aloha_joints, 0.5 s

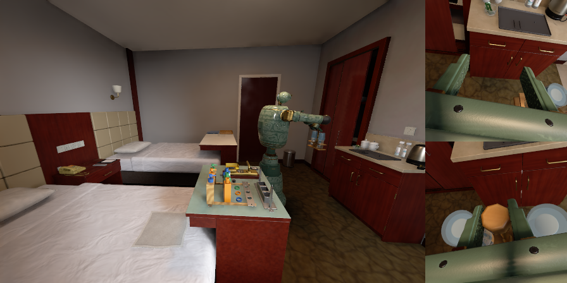R joints 89 21 -95 111 57 -100 -58, 546 -17 1074, 81 9 -58, 11 -99 0, 32. L joints 101 62 -96 130 54 -72 -85, 537 215 1157, 86 -16 -49, -18 -98 0, 71. Torso joints 379. Base. Camera -684 -1709 1342, -2 97 -23, 100 2 -1
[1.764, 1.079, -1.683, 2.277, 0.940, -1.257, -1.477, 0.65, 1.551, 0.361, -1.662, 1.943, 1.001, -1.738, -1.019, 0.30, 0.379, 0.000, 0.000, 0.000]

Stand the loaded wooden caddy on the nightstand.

[1.764, 1.080, -1.683, 2.282, 0.939, -1.262, -1.473, 0.65, 1.554, 0.364, -1.658, 1.954, 1.007, -1.750, -1.013, 0.19, 0.380, -0.112, 0.001, 0.006]
